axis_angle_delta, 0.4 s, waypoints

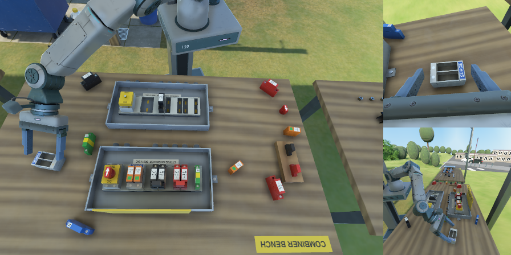R 559 -634 55, 71 -37 -60, -47 -88 0, 88. Base. Camera 862 -293 606, -42 18 -89, 31 95 5

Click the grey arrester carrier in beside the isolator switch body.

position: 1.3 -0.7 -2.1; rotation: -0.69 -0.01 0.72 0.1
base: 0.0 0.0 0.0
